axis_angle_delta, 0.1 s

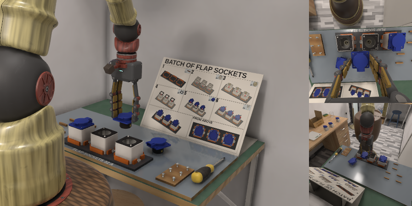R 589 209 138, 1 0 -100, -1 100 0, 62. Camera -309 -507 559, 79 53 -31, 57 -82 5

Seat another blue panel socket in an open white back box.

position: -3.9 2.9 0.1; rotation: 0.41 0.91 0.06 0.5; gripper: 5.2
